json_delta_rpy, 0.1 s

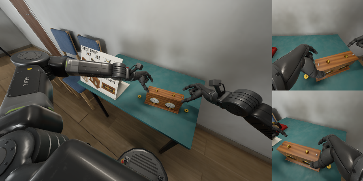R 489 -87 936, -1 62 -79, 100 1 0, 50, tips 15 2 125, 15 91 126, 7 44 67, -10 42 59, -22 40 54. L 486 115 937, 1 -62 -79, -100 -2 0, 50, tips 15 -2 125, 15 -92 126, 7 -44 68, -10 -41 59, -21 -40 53. Base. Camera 99 32 1346, 59 27 -76, 39 -92 -3

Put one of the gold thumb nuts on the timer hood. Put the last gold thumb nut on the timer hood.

{"right": {"position": {"x": -0.1, "y": 0.4, "z": 3.4}, "grip": 0.56, "middle": {"middle_x": 0.0, "middle_y": -0.3, "middle_z": 1.8}}, "left": {"position": {"x": 0.2, "y": -0.1, "z": 3.3}, "grip": 0.55, "middle": {"middle_x": -0.5, "middle_y": -0.1, "middle_z": 1.7}}}
